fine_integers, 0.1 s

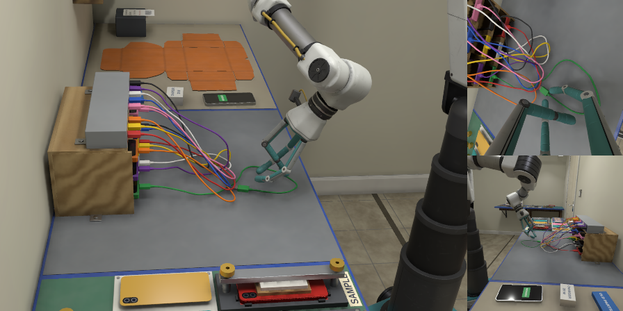R 442 -188 899, 46 -35 -82, -65 49 -58, 46, tips 0 53 154, 15 8 199, -15 9 200. Base. Camera 1068 762 1596, -44 -74 -50, -87 48 5
44192,-18807,89901,-12331,24753,-7859,4604,0,5300,15377,1548,847,19942,-1523,884,19954,0,0,0

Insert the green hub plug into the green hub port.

46456,-19409,87911,-12519,24615,-7798,4606,0,5305,15378,1530,848,19944,-1519,893,19949,3,3,0
